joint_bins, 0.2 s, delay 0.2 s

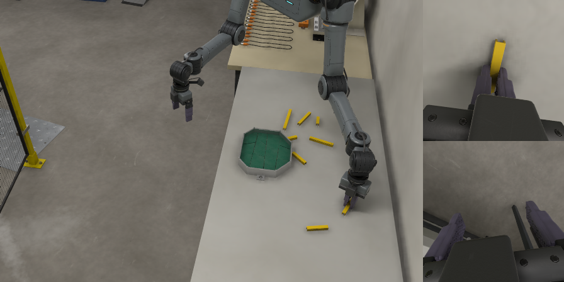R joints 13 -4 -17 79 -1 -92 18, 491 -101 59, 0 0 -100, 0 -100 0, 94. L joints 4 10 63 75 -11 -86 -33, 251 647 16, 0 0 -100, 34 -94 0, 12. Torso joints 603. Base. Camera 1311 1282 1301, -43 -61 -66, -82 57 1

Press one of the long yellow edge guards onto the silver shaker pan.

128 128 128 128 128 128 128 255 128 118 125 154 122 111 124 0 128 128 128 128
